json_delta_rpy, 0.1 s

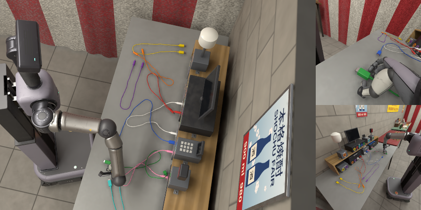R 316 -309 2, -42 23 -88, 45 89 2, 18, tips 14 18 91, 14 60 91, 5 36 62, -8 34 56. Base. Camera 357 -803 1816, 15 40 -91, 98 -21 7

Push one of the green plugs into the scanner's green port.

{"arm": {"rotation": {"roll": 0.2, "pitch": 0.2, "yaw": -0.2}}}
